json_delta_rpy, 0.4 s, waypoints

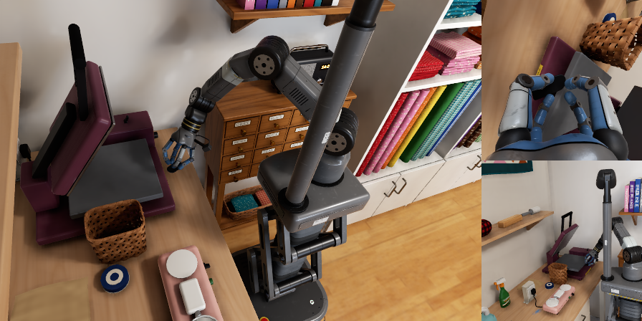R 242 415 141, -31 52 -80, 32 85 43, 26, tips 0 -25 123, 15 0 119, 0 15 119, -27 0 123. Camera -476 576 925, 61 -35 -71, -39 -91 12

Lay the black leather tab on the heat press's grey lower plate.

{"arm": {"position": {"x": 36.9, "y": 97.0, "z": 18.8}, "rotation": {"roll": 0.3, "pitch": 0.3, "yaw": -24.1}, "grip": 0.09, "thumb": {"thumb_x": 0.0, "thumb_y": 7.4, "thumb_z": -2.7}, "index": {"index_x": -0.2, "index_y": 0.0, "index_z": 0.0}, "middle": {"middle_x": 0.0, "middle_y": 0.1, "middle_z": 0.0}, "ring": {"ring_x": 12.5, "ring_y": 0.0, "ring_z": -4.2}}}
